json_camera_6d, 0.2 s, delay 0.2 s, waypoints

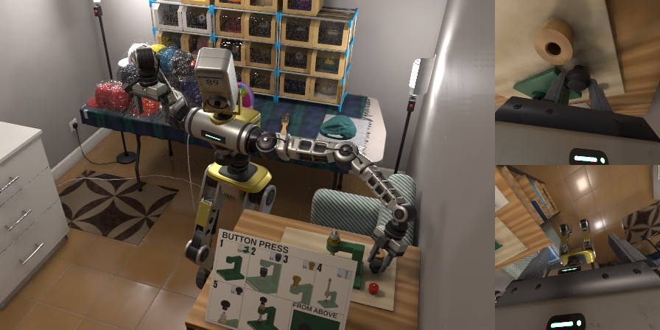R -330 -176 1579, 0 82 58, -85 -30 43, 110. L 443 339 1545, -33 87 37, 51 49 -70, 44. Base. Camera 1221, 0 -82 -58
{"right": {"position": [-0.330, -0.176, 1.579], "rotation": [-0.530, 0.491, -0.691, -0.848, -0.304, 0.434], "gripper": 0.110}, "left": {"position": [0.443, 0.339, 1.545], "rotation": [0.792, 0.042, 0.609, 0.514, 0.491, -0.703], "gripper": 0.044}, "base": [0.000, 0.000, 0.000]}

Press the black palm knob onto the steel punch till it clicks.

{"right": {"position": [-0.331, -0.176, 1.579], "rotation": [-0.530, 0.491, -0.691, -0.848, -0.303, 0.435], "gripper": 0.110}, "left": {"position": [0.440, 0.266, 1.494], "rotation": [0.792, 0.040, 0.610, 0.514, 0.497, -0.699], "gripper": 0.034}, "base": [0.000, 0.000, 0.001]}
